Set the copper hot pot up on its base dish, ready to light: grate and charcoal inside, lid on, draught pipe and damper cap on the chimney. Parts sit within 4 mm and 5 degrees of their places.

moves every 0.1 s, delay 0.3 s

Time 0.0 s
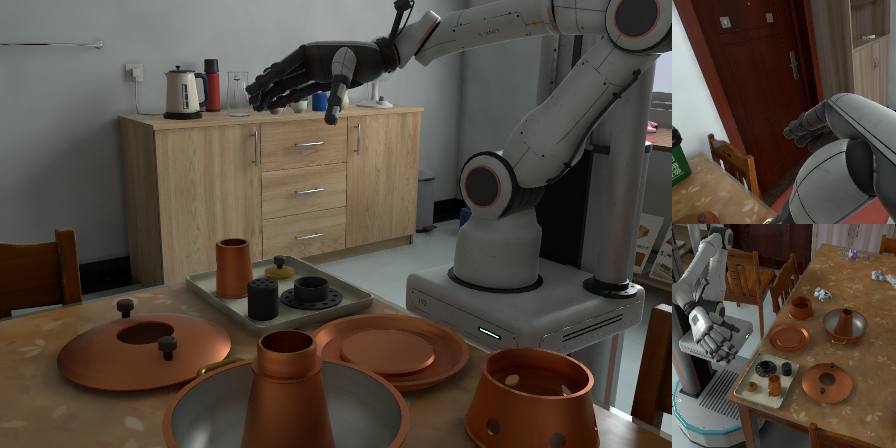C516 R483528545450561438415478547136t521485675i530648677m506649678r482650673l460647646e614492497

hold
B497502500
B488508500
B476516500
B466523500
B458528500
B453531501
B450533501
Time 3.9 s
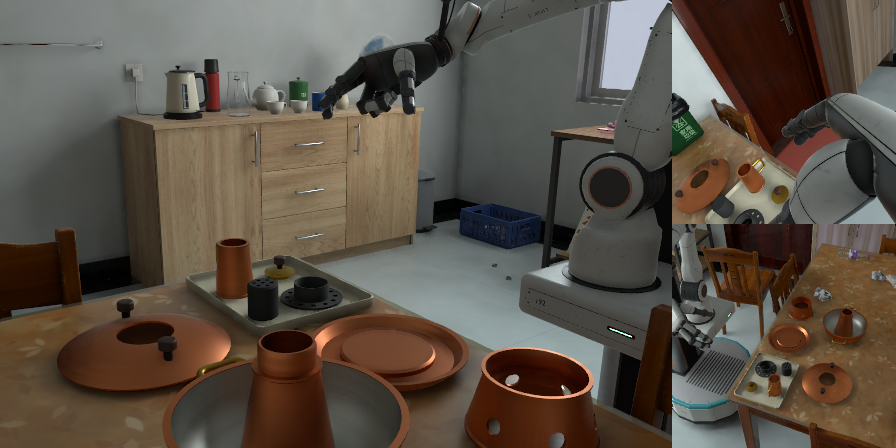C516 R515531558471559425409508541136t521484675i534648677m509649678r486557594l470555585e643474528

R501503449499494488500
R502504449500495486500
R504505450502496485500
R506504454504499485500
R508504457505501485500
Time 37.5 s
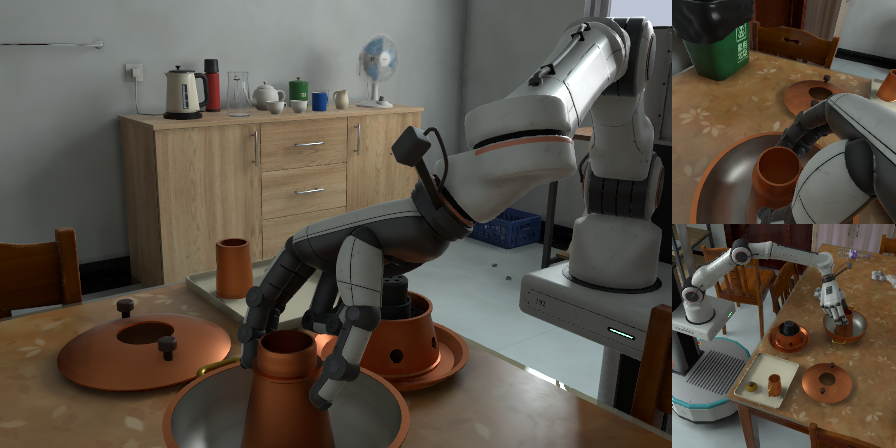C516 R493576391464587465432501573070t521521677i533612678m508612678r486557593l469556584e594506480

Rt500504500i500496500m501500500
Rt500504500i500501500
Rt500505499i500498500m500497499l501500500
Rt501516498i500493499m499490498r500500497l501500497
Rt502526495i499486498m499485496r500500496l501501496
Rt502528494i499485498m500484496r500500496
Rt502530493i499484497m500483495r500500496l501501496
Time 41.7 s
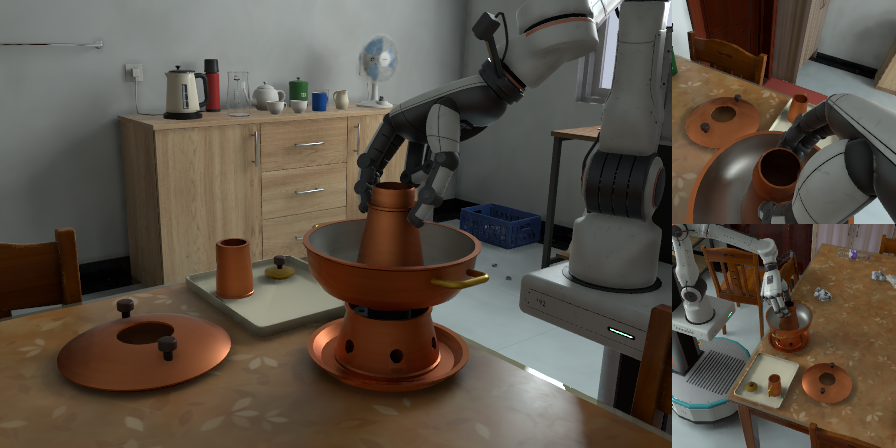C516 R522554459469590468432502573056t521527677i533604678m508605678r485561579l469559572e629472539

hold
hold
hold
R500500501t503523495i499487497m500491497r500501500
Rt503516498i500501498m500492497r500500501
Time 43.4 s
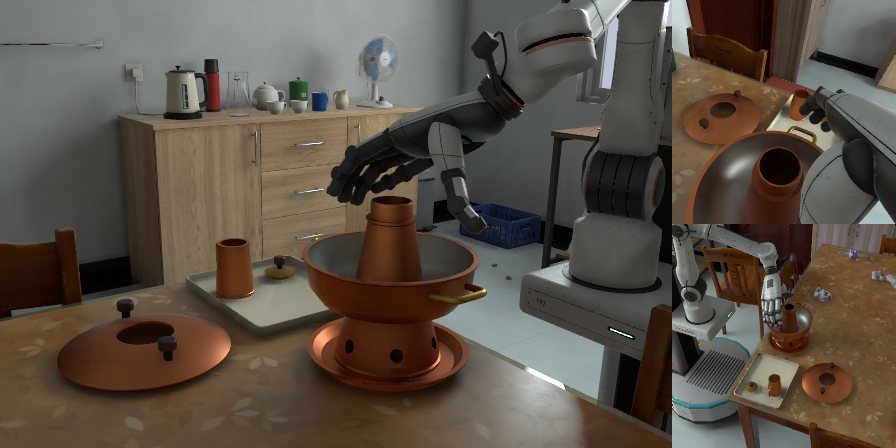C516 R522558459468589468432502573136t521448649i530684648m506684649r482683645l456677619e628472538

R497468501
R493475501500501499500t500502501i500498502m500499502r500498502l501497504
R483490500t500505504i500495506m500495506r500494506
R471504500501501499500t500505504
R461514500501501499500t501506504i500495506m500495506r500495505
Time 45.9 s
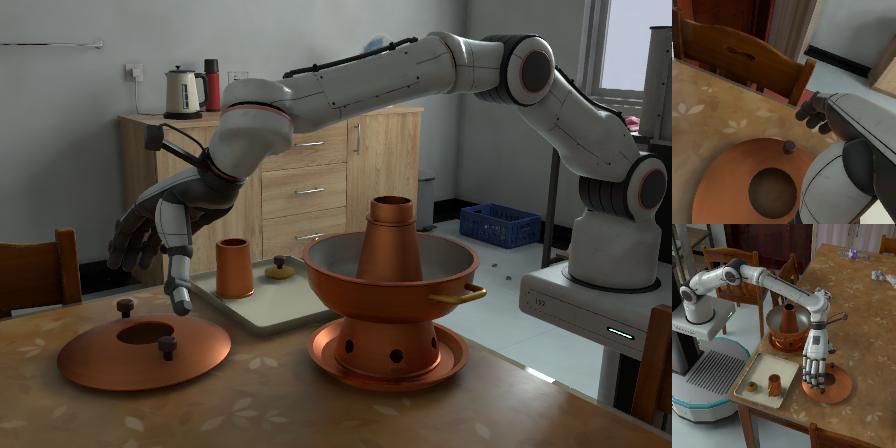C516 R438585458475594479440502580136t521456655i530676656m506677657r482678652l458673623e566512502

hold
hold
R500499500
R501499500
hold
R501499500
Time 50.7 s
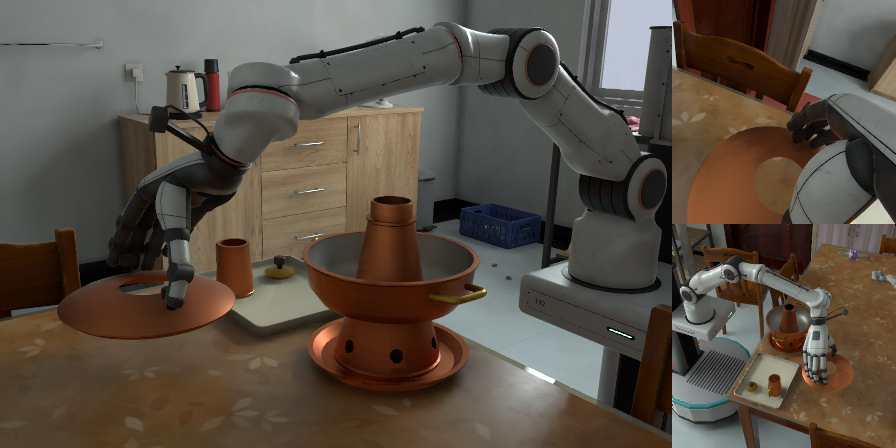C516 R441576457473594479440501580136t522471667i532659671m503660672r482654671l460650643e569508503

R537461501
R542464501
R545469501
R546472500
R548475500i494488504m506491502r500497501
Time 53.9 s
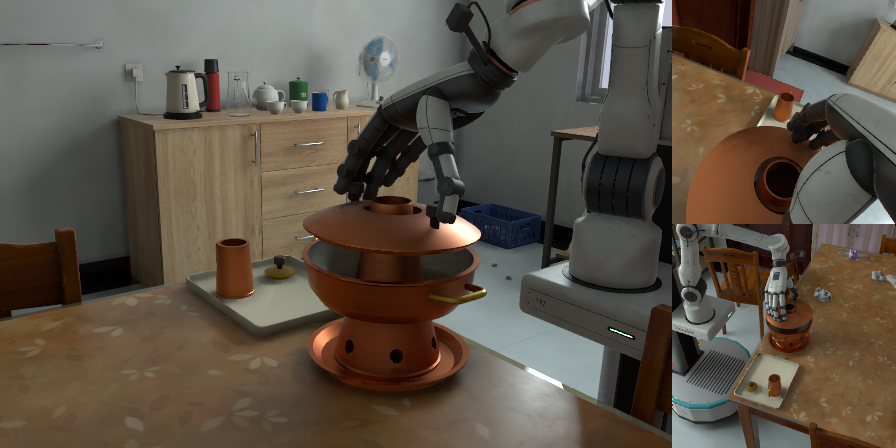C516 R521553457475595481440501580136t521470667i532659671m504660673r482652671l460650643e620473527

R501508501
hold
R501500501
hold
hold
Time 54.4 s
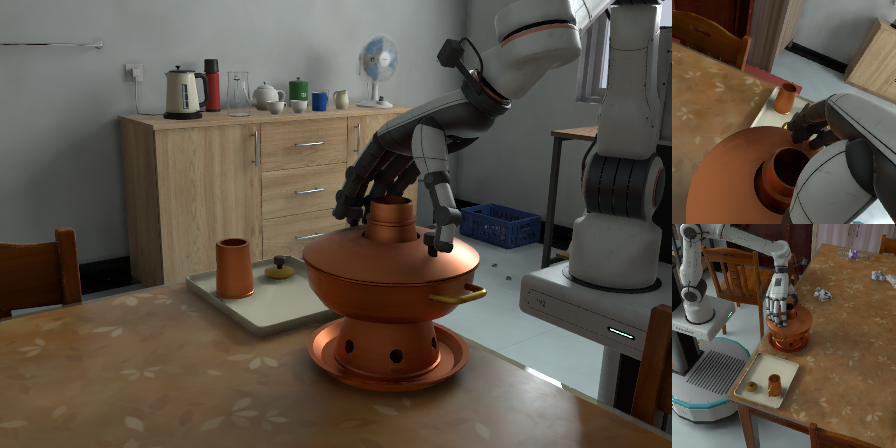C516 R520560457476595482440501580136t521470667i531659671m504660673r482652671l460650643e619474526

Rt505502501i496494502m503496501r500499500
R500499501t499500500i500499500m500500501r500500501
Rt499499499i500501499m500501499r500501499l500501499
Rt497498499i500502499m501502499r500502499l500502499
Rt498498498i499502498m501502497r500503498l500503498
R500498501500500500500t498498498i499503498m501503497r500504498l500503498
R500493501t499492496i498512491m501506494r500508494l500512491
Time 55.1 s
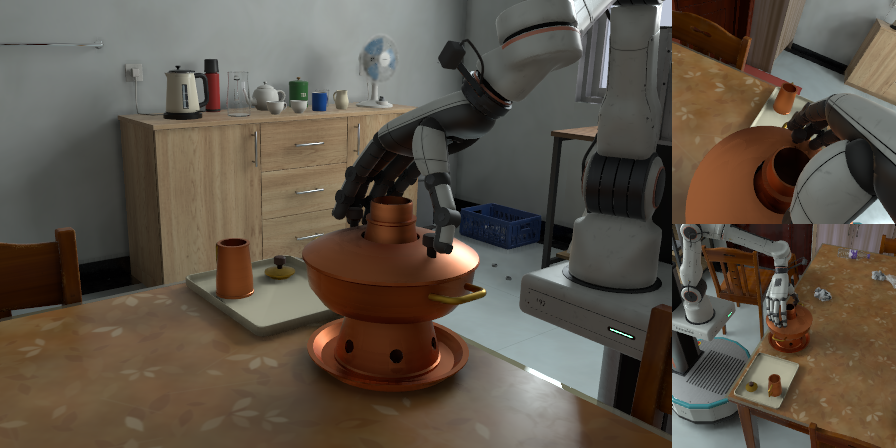C516 R520560457476595482440500580136t523469667i533660670m503661673r482653672l460650643e619474526

R501486501t499489492i498514488m502511489r500519485l500514489
R501477501t501490490i499512488m502514486l498517485
R500472501t501497494m501510490r500510491l498511489
R500473501m500504496r500507494
R500478501t500501500
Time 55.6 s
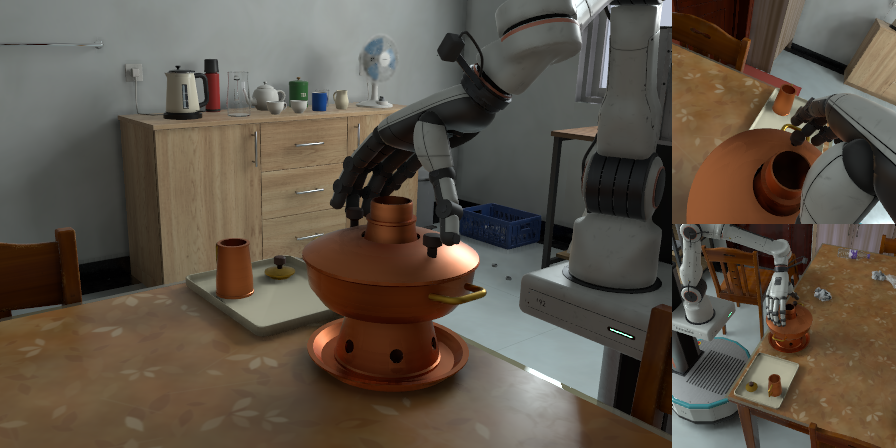C516 R521556457476595482440500580136t521457659i530673660m505671663r482668660l460665633e620474527

R500485501i500500501
R500491501
hold
hold
hold
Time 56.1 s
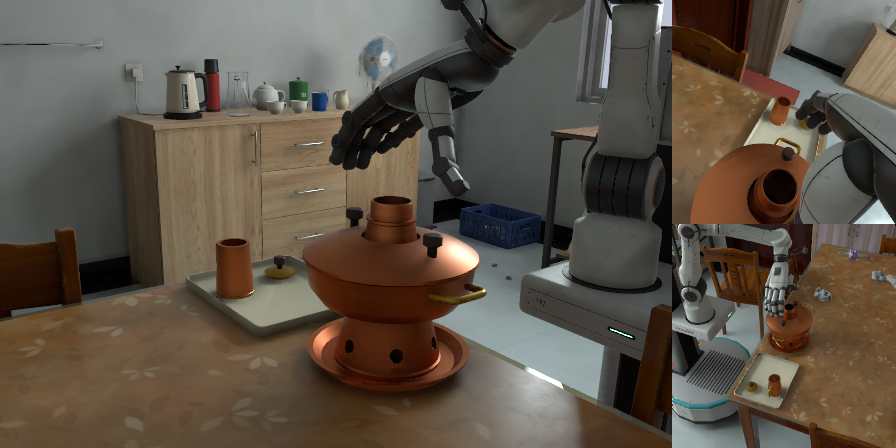C516 R520544457477596482440501580136t521456655i530677656m506677656r482678652l458673624e621473528

Rt500501501i499498501m500498501
Rt501506506i497492507m500479507r500487505l500498502
Rt502514513i494483515m500422497r499438509l501474519
Rt500522516i493476517m502400472r501393478l508416521
Rt497522514i494480512m503415443r503400448l511389482
Rt500514508i497486506r505444441l510415441
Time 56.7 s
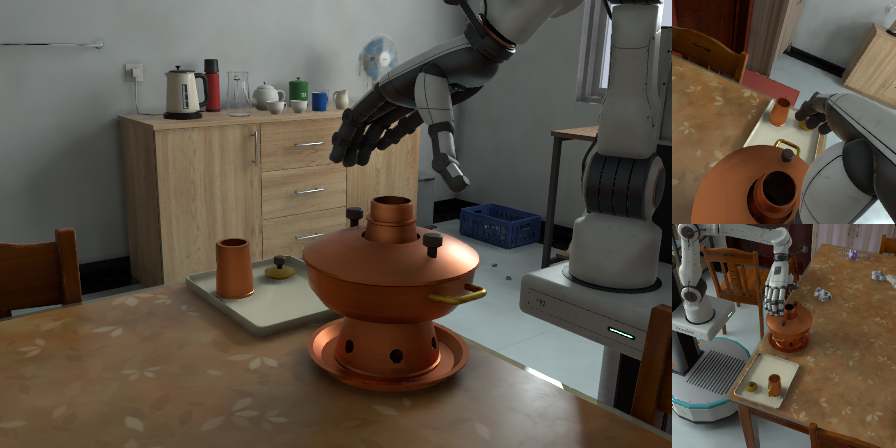C516 R520544457477596482440501580136t521457656i529675658m506672659r482675653l458673624e621473528

Rt502507503r503485466l506464444
Rt501502501m500497493l502496475
Rr501500497
Rr500500497l501500497
Rr500500497
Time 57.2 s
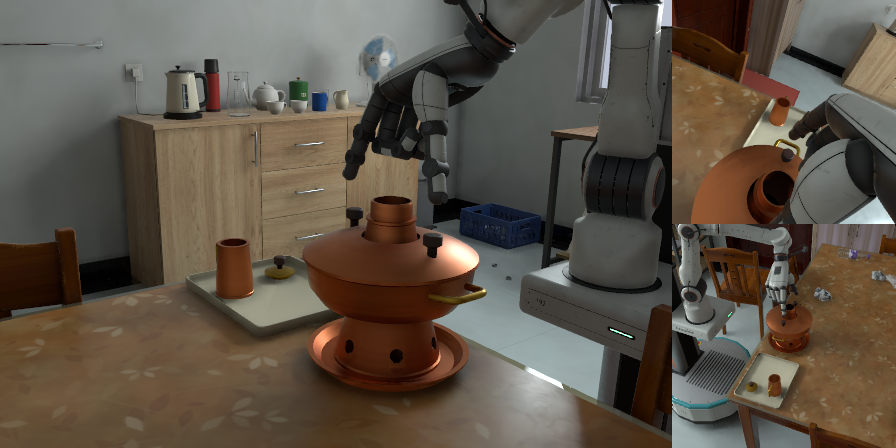C516 R520544457477596482440501580102t522483675i522649676m508563607r485557602l469555592e621473528

Rr500500497
Rr500500497l500500498
Rr500500497
R499497502500501501500t500505501i500488502
R496492505500503501500t500511501i500482502
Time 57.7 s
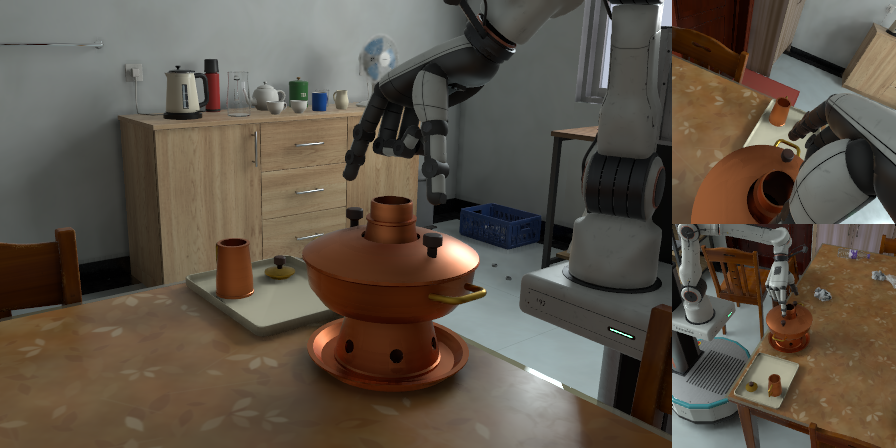C516 R520544457477595482440501580100t522484675i522648676m508562605r486557596l470555587e621473528

R490490512499504501500t500512501i500483501
R481493521499506502500t500513500i500487500
R473498529499508503500t500513500i500487500
R469503532499509503500t500513500i500486500
R467507535499510503500t500513500i500494500
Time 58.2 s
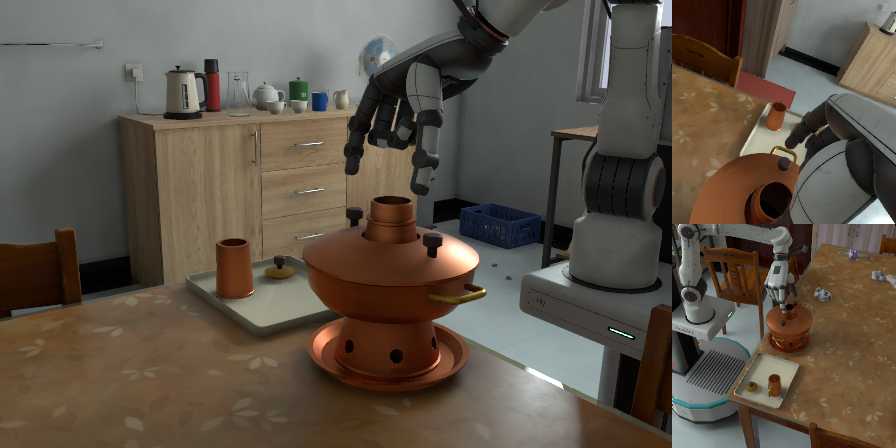C516 R515541462473595483445500584076t522497676i522628678m508562605r486557594l470555585e620473528

R467510535500511504500t500512500i500495500
R467513535500511504500t500503500i500496500l500501499
R467514534499510504500t499500500i500498500
R467515535499510504500t500503500i500499500
R468517534500511504500t500507500i500494500m500500499r500500499
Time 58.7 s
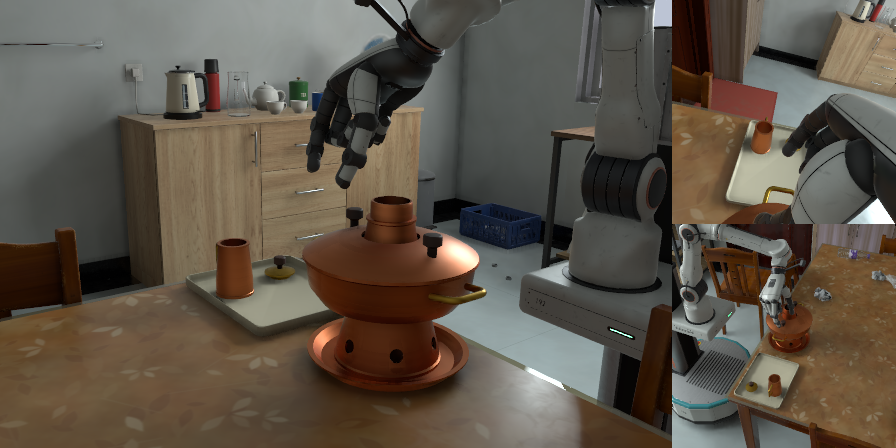C516 R499544479466593486460499592052t522515676i522616678m508562605r486557594l470555585e616474527

R469519533500511504500t500502500i499500500m501500500r499500500
R469520532500511504500t500501500i500501500
R470522531500510504500m500500501r500500501
R470524531500510504500
R472526529499510504500
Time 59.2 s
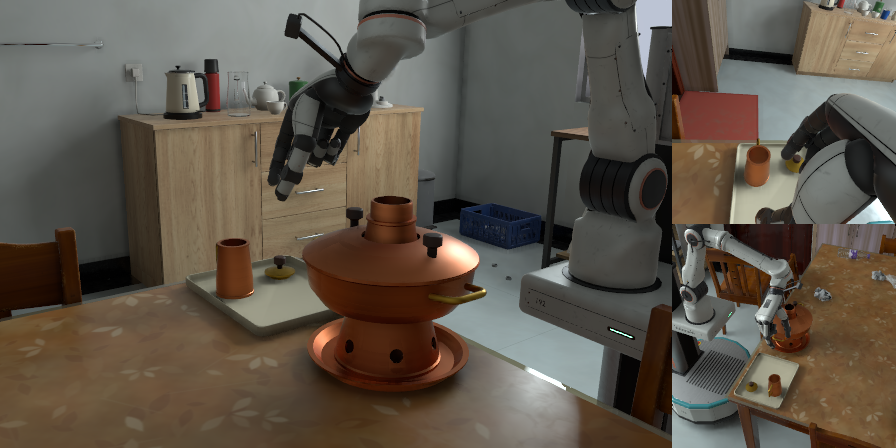C516 R478555499458590492481500598048t522518676i521613678m509562605r485557593l469556584e603478524

R476528525499510504500
R482527520500508504500
R488524513500506503500
R494519507500505502500
R498512503500503502500
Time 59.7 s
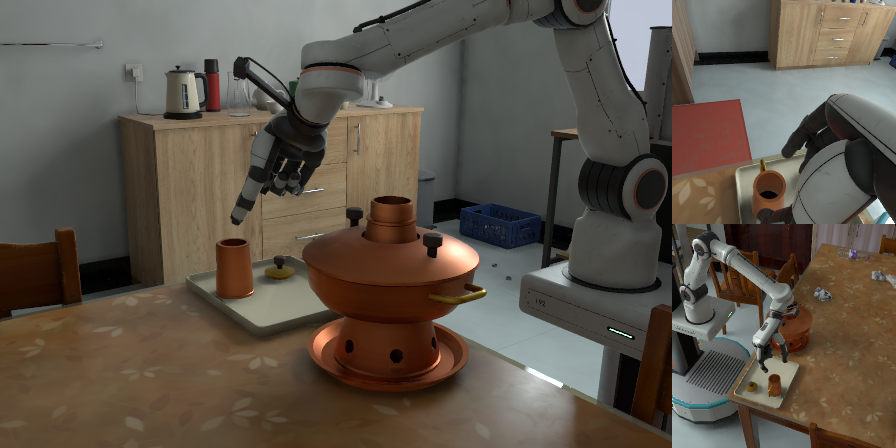C516 R463570514452588499499500600048t522519676i522614678m509562606r486557594l469556584e589484522

R500506501
R501502501
R501500500500501500500
hold
hold
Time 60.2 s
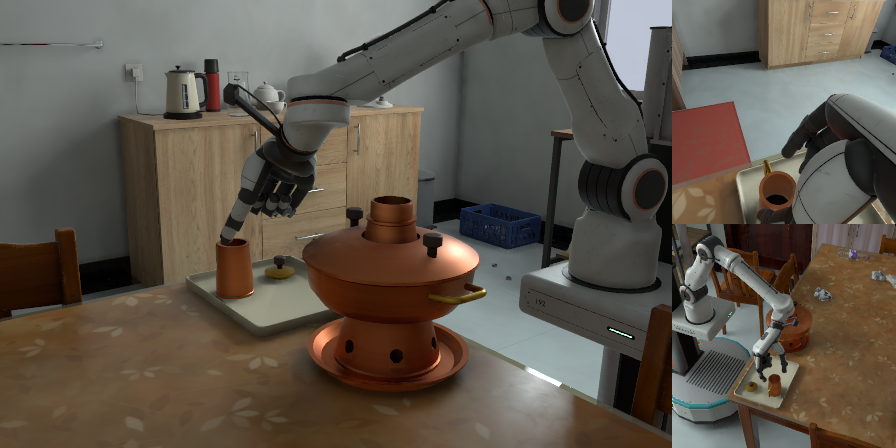C516 R461576516450587501504501600048t522519676i522614678m509562606r486557594l469556584e585487521

R501505500500499500500
R502512500500498501500
R502518501
R501519500t500503500i500498500
R501516500t500505500i500496500m500500499r500500499
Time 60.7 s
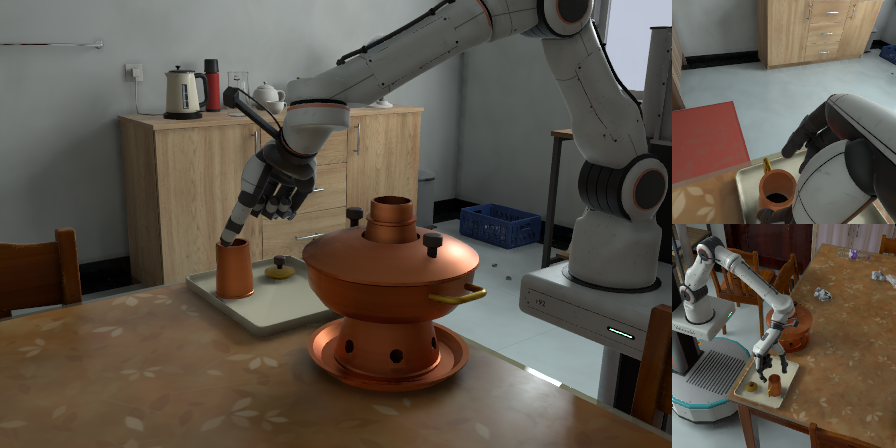C516 R461579515450586501503501600048t522519676i522614678m509562606r486557594l469556584e585487520

R501511500t500502500i500498500m500500499r500500499
R501504501t500505500i500496500
Rt500499500i500501500m500500501r500500501
Rm500500501
Rt500502500i500498500
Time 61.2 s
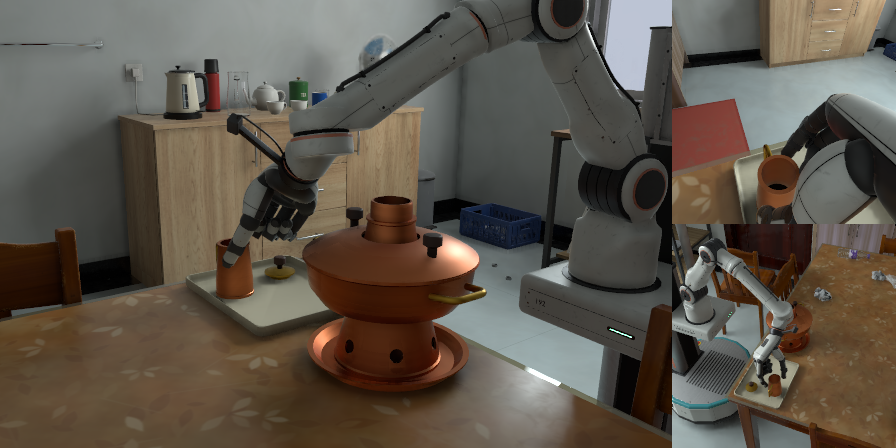C516 R461586515449586501503501600043t522522677i522611678m509562605r486557593l469556584e583489519

Rt500505500i500495500
Rt500506500
Rt500505500i500496500
Rt500505500i500496500
Ri500496500
Rt500504500i500496500
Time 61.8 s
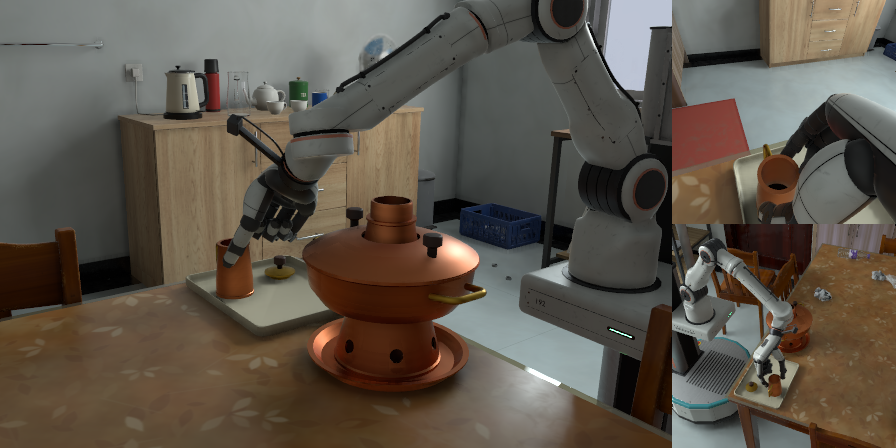C516 R461586515449586501503501600035t522528677i522606678m509562606r486557594l469556584e583488520

Rt500499500i499500500
Rt500510498i500490498m500500498r500500498l501500499
Rt501521495i502479495m500499495r500500496l501500496
Rt502530493i503471493r500500496
Rm500500495r500500496l501501496
Rt503529493i504472493m500500495r500500496l501501496
Rr500500496
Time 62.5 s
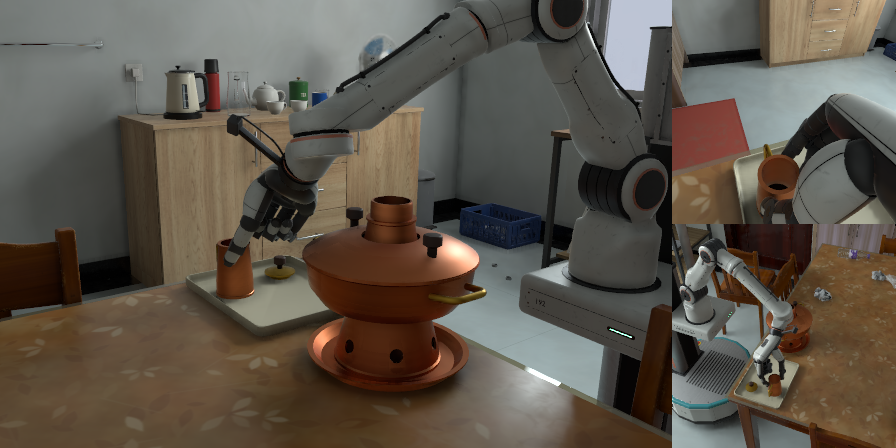C516 R461586515449586501503501600028t521532676i521602677m509561602r486557591l470556581e583489520

Rt502529492m500500496r500501496l500501497
Rm500500496r500501496l500501497
hold
R501499500m500500496r499501496l500501497
hold
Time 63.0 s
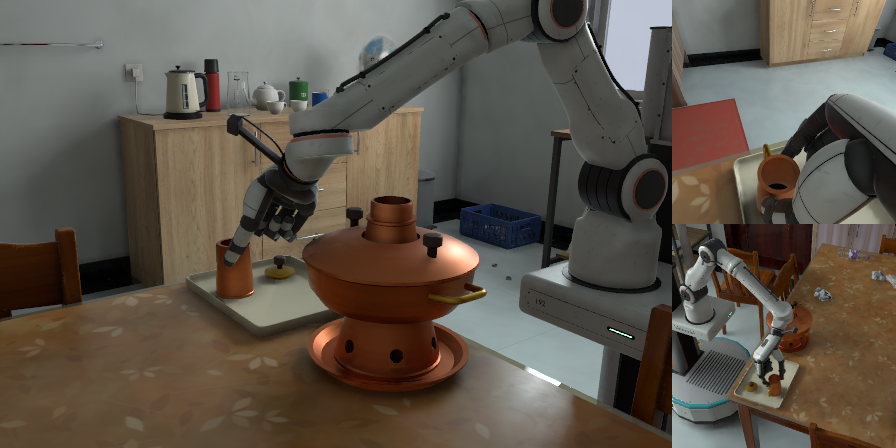C516 R461586515449586501503501600027t522533676i522602678m509561596r486557586l470557577e583489520

Ri503471492m500501497r499501497l500501498
hold
Rm500502498r500502499
hold
R501494500
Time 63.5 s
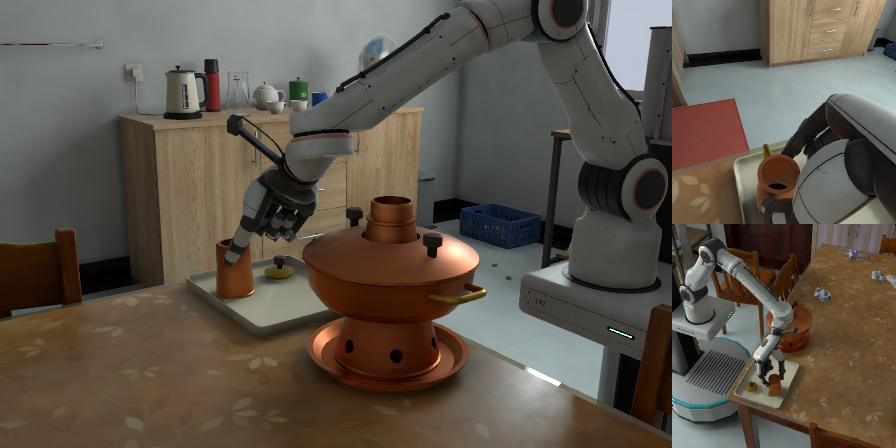C516 R461586515449586501503501600028t522533676i521602678m509562590r486558580l469559573e583488519

R501487500m500501500r499502499
R502475499
R505464497
R510457492
R516456485
R522457479
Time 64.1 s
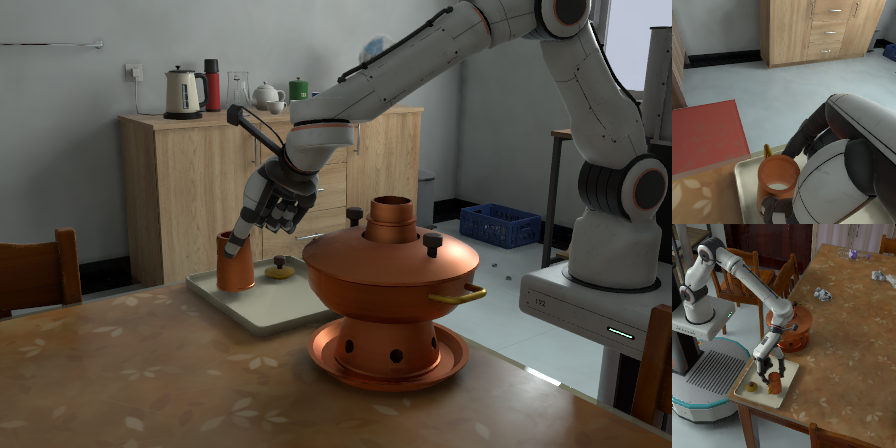C516 R462579515449586501503501600029t522533676i521602678m509564589r485561580l469559573e586486521

R526460476
R528464474
R529467472
R531469471
R532470470
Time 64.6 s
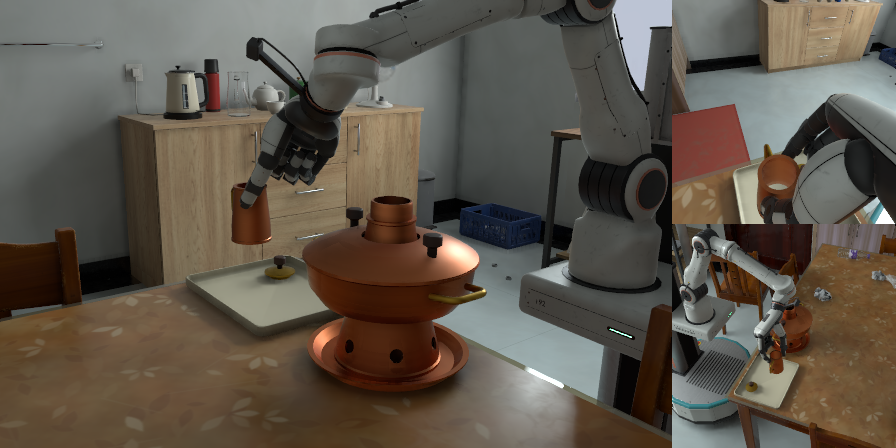C516 R471558506449586501503501600029t522533676i521602678m509564589r485561580l469559572e595481521

R533472469
R533474469
R534476468
R535477467
R535479466
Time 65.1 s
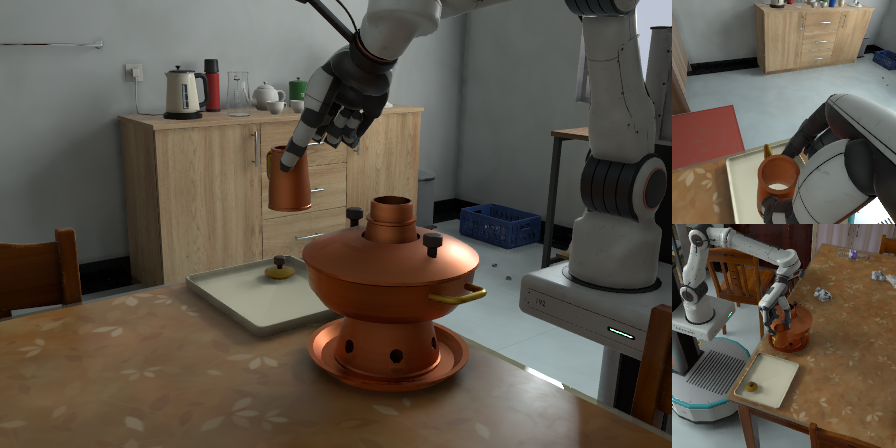C516 R490540488449586501503501600029t522533676i521602678m509564589r485561580l469559572e606478520

R535481466
R535485467
R534489469
R529495473
R523501478
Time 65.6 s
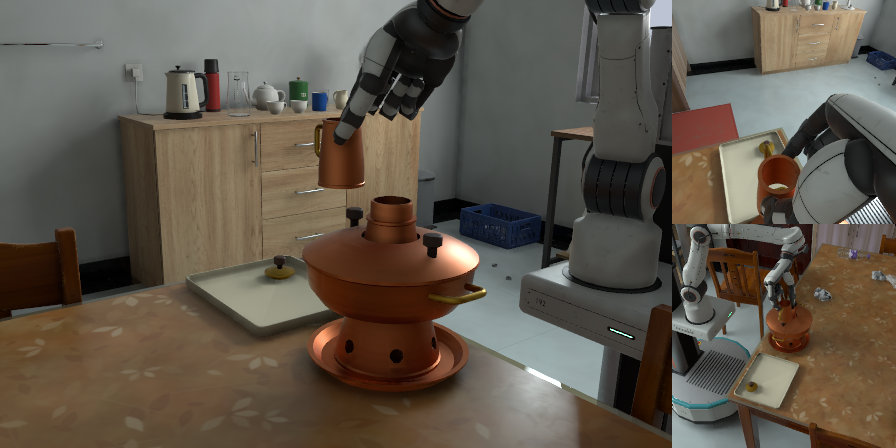C516 R510528470449586501503501600029t522533676i521602678m509564589r485561580l469559572e611477516

R515506486
R506508494
R501506500499500499500
R500502501
hold
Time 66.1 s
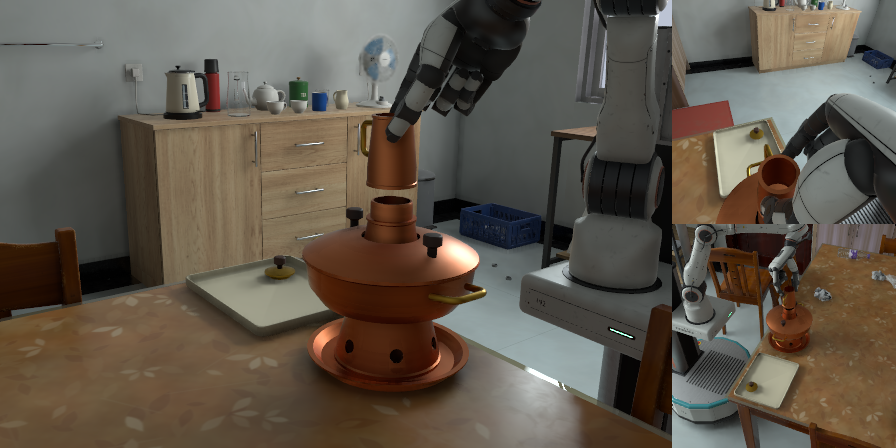C516 R523528458449586501503501600029t522533676i521602678m509564589r485561580l469559572e612478512

R501499501
hold
hold
hold
R500499502
hold
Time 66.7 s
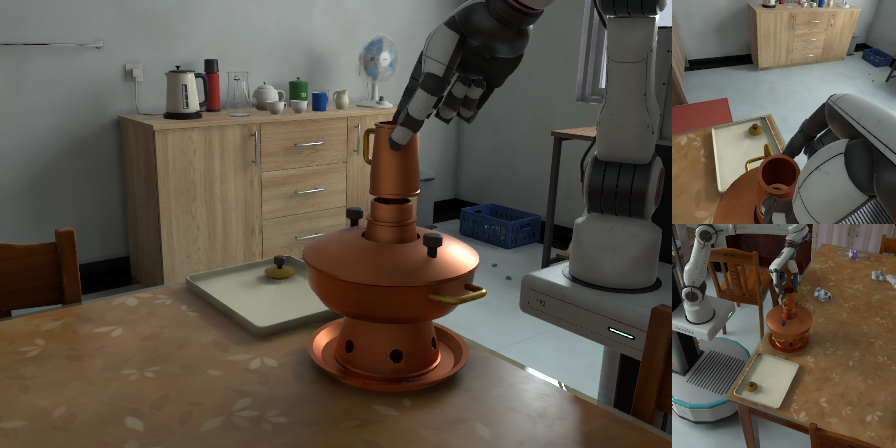C516 R523529458450587500503501600029t522533676i521602678m509564589r485561580l469559572e612478512

R500499502
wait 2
R500504502501500501500
R500509502
R500514501501500501500
R500515501t501529493
R501513501
R501508501
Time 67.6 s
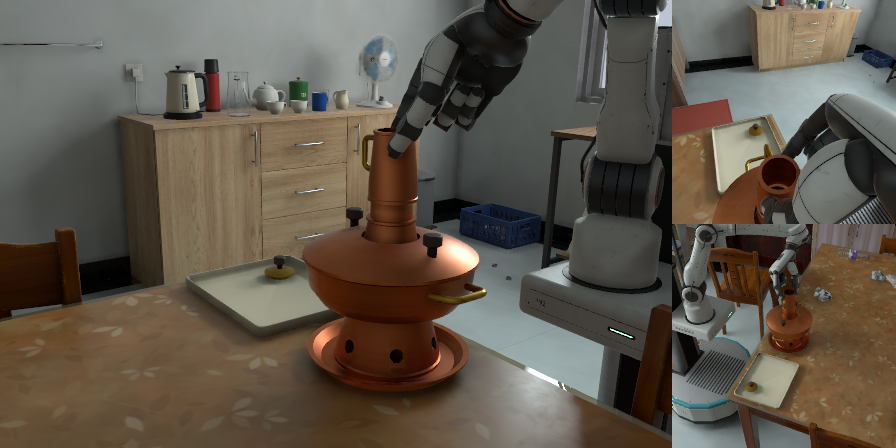C516 R522533458449586502503500600029t522533676i521602678m509564589r485561580l469559572e612478512

R501503501
hold
hold
Rt501522495i503478495
R500499501t500507499i501492499
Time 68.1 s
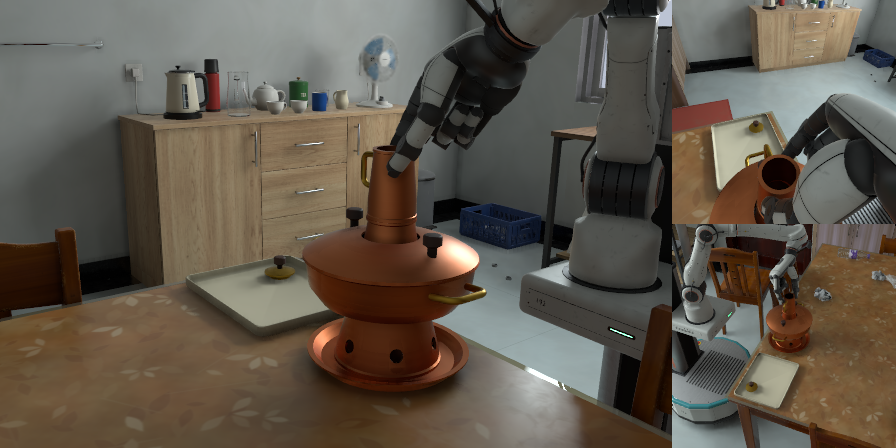C516 R522537458448586502503500600029t521533676i521602678m509564589r485561580l469559572e612478512

Rt500499500i500501500l500500501
Rt500499500i500501500l500500501
Rt500498500i500502500l501500500
Rt500498500i500501500l501500500
Rt500493500i500505500m500499502r500499502l501499501
R500493502t500492500i500508500m500499508r500500505l500499502
R501484502500500501500i500506500m500499508r501497508l501497508
R500474502i500501500m500500509r500499504l501498505
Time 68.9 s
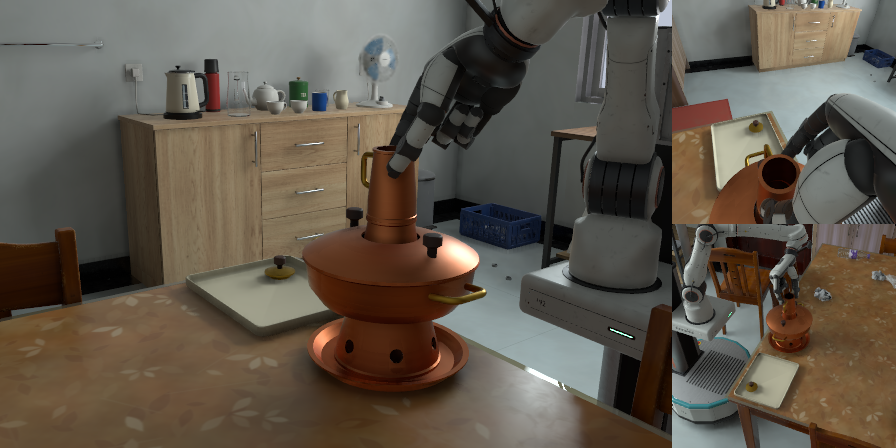C516 R522537458449586502503500600034t521530677i521605678m509564589r485561580l469559573e612479512

R499467503t501504500m500499510r500497509l501498509
R494472512500499500500t500510500i500493500
R488483523500497500500t500513500i500488500
R482496535500496500500t500505500i500488500
R479506542500496499500t500504500i500495500
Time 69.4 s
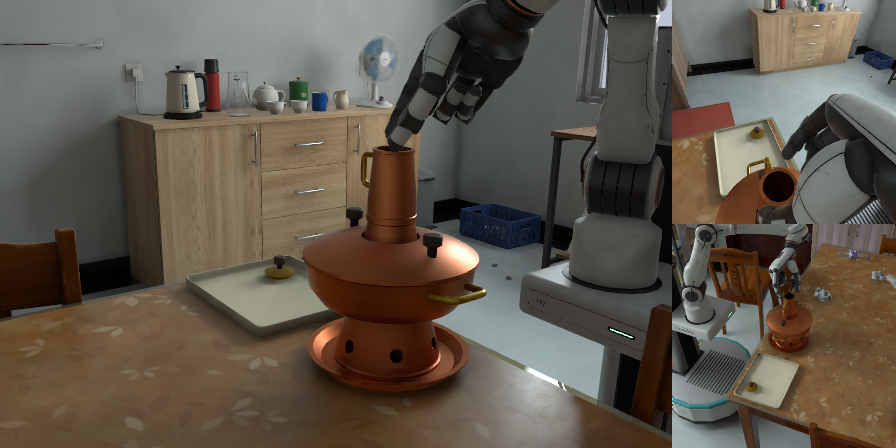C516 R522525459448585501502500600041t521525677i521611678m509562603r486557590l469556582e613478514

R478514545500496499500t500499500i500499500
R478518544500495500500t501509498i501492498m500500498r500500498l501500498
R479521544500495500500t500502500i500497500m499500500r500500501l501500500
R479523543501496500500t501507499i501493499m500500499r500500499l501500499
R479525542501496500500t499497501i499503501m500500501r500500501l500500501
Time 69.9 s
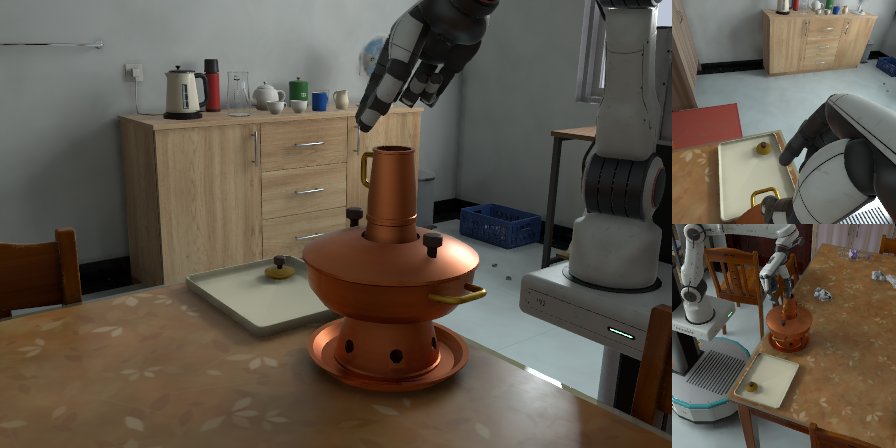C516 R512526476450586498495500600026t521534677i521600678m509562605r486557593l469555585e616474524

R479527541500495499500i499501500
R480528541500495499500
R481529540501496500500t500499500
R481530539501496500500
R481531537500496500500
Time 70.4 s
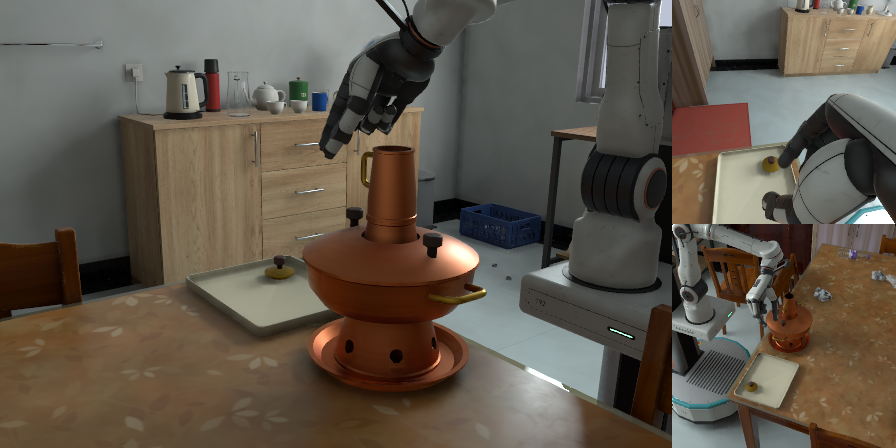C516 R498541501452587492484501599022t521536677i522597678m509561605r486557593l469555585e622473535

R482533536500496500500
R483535535501496500500
R484537533501495500500
R485539532500495500500
R487540528500496500500
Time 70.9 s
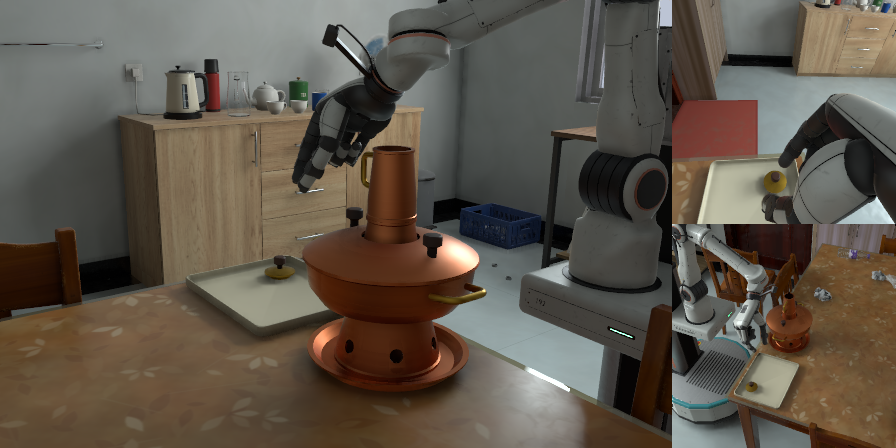C516 R488557519453588488477501597022t521536676i521597678m509562605r486557593l469555585e620473536

R489539522501497501500
R493534516501497501500
R496529510500498500500
R499519505500499500500
R500512502
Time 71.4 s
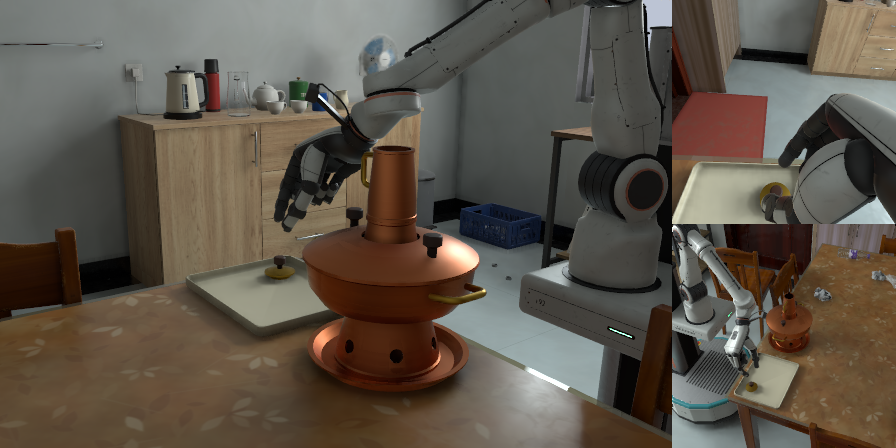C516 R480579534456588484468501595022t521536676i521597678m509562605r486557593l469555585e611474536

R500505501
hold
hold
hold
hold
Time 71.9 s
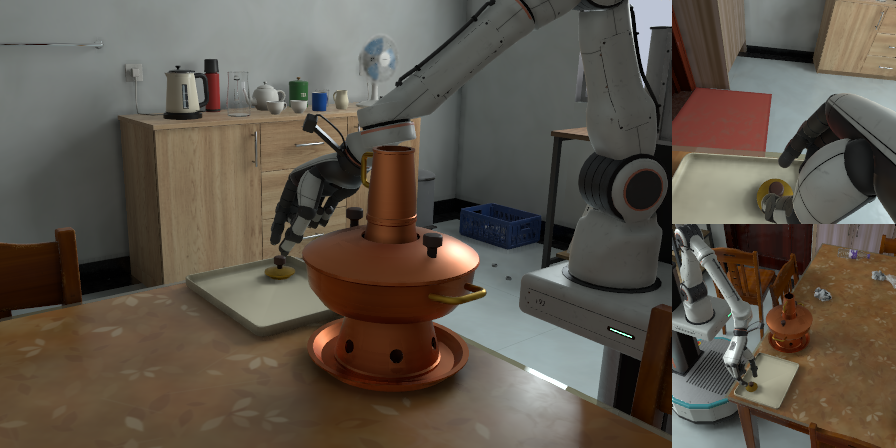C516 R478589537456588483465501594022t521536676i521597678m509562605r486557593l469555585e606475535

R501499499
hold
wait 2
R500507500500499500500
R500514500t500502500i500499500
R501518500t500503500i500498500
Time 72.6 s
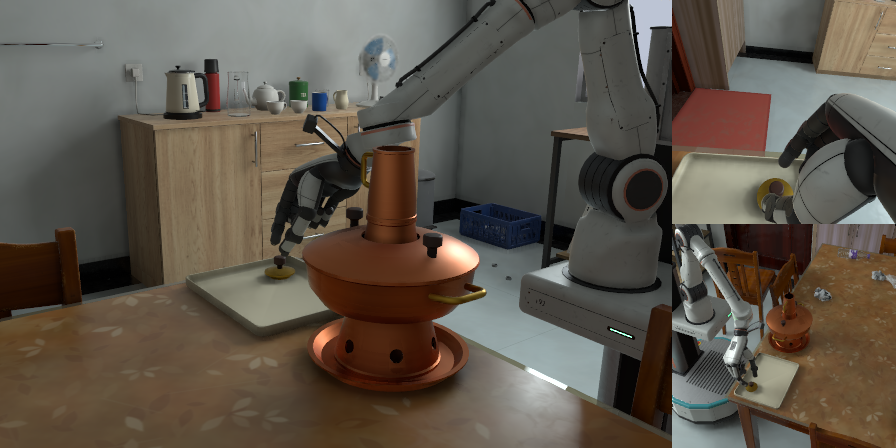C516 R478589537456588483465501594022t521536676i521597678m509562605r486557593l469555585e606475535

R501516500t501510498i501491498m500500497r500501497l501500497
R501510500t500499500i500501500m500500501r500500501l501500500
Rt501507499i501494499m500500499r500500499l501500499
Rt499496501i499503501m500501502r500500502l500500502
Rt500502500i500498500m500501500r500501500l500501500
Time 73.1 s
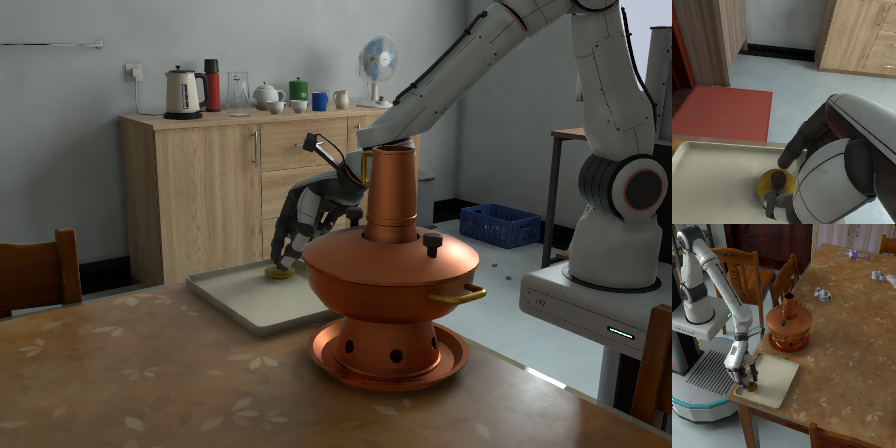C516 R478597537456588483465501593014t522542676i522592677m509561603r486557592l470556583e602477535

Rt501510498i501490498m500500497r500501497l500501498
Rt500503501i500498501m500500501r500500501l501500500
Rt499501501i499499501
Rt499499500i499501500r500499502
Rt501515495i502484495m500500497r500500497l500500498
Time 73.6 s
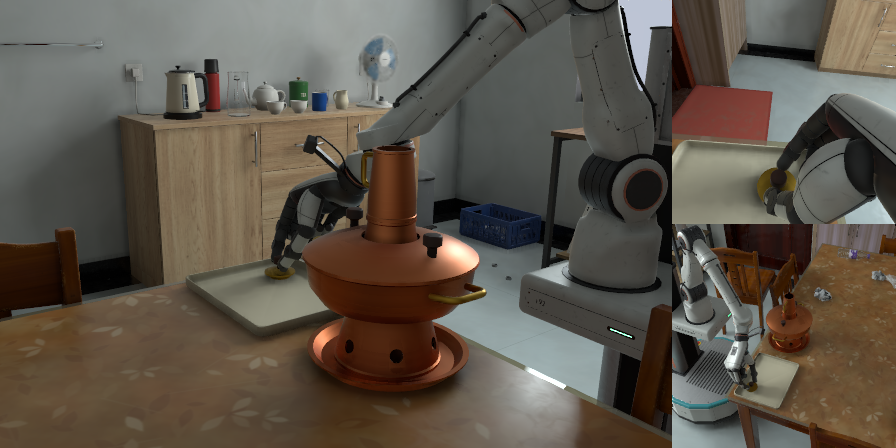C516 R478597537456588483465501594006t522547675i523588677m509562603r486558591l470556583e601477534

Rt503527491i504474491m500499495r500500496l500500496
Rt500498501i499503501m500500501r500500501l500500501
Rt501508498i501494498m500500501r500501500l501500500
Rt502518494i503483494m500501497r500501497l500501498
Rt502526491i504476491m500500495r500500496l501501496
